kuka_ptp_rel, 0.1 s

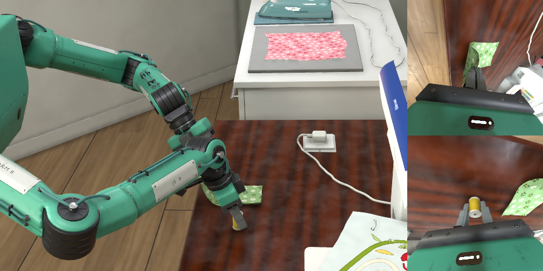R joints 67 24 -78 83 57 -74 39, 703 -67 21, 32 12 -94, -34 94 0, 26. L joints 56 34 -67 110 42 -75 -25, 622 80 74, 51 -25 -83, 86 2 52, 2. Torso joints 555. Camera 848 -1394 949, -14 88 -46, 99 13 -7

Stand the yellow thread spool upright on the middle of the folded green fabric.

R: GRIP(18.1)
L: PTP_REL {A1 1.23, A2 -1.51, A3 0.54, A4 -4.20, A5 4.18, A6 -0.98, A7 -2.40}
L: GRIP(0.0)
